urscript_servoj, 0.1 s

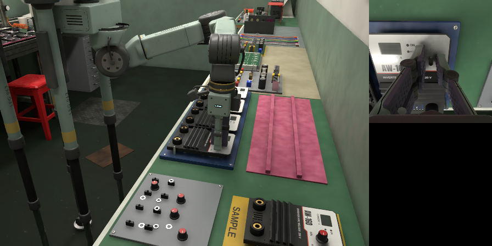R joints -27 105 85 108 74 90 99, 636 -224 854, 0 0 -100, -1 -100 0, 15. Torso joints 577. Base. Camera 735 -927 1264, -24 86 -45, 96 26 0
servoj([-0.4771, 1.8275, 1.4825, 1.8897, 1.2942, 1.5688, 1.7241])
rq_move(222)
set_torso([0.577])
set_base([0.000, 0.000, 0.0000])

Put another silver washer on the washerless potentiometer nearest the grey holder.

servoj([-0.4712, 1.8300, 1.4856, 1.8844, 1.2919, 1.5753, 1.7240])
rq_move(214)
